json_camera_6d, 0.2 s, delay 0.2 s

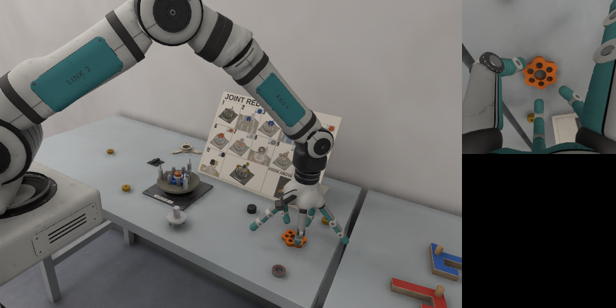R 172 194 839, -5 90 43, 16 -42 89, 70, tips 0 -43 147, 113 -37 129, 25 35 146, -25 35 147, -112 -36 130. Base. Camera 565, 5 -90 -43
{"arm": {"position": [0.172, 0.194, 0.839], "rotation": [-0.986, -0.116, 0.118, 0.156, -0.423, 0.893], "gripper": 0.070, "thumb": [0.000, -0.043, 0.147], "index": [0.113, -0.037, 0.129], "middle": [0.025, 0.035, 0.146], "ring": [-0.025, 0.035, 0.147], "little": [-0.112, -0.036, 0.130]}, "base": [0.000, 0.000, 0.000]}

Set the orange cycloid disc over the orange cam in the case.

{"arm": {"position": [0.167, 0.211, 0.849], "rotation": [-0.985, -0.120, 0.126, 0.165, -0.422, 0.892], "gripper": 0.070, "thumb": [0.000, -0.043, 0.147], "index": [0.113, -0.037, 0.130], "middle": [0.025, 0.034, 0.146], "ring": [-0.025, 0.035, 0.147], "little": [-0.112, -0.036, 0.130]}, "base": [0.000, 0.000, 0.000]}
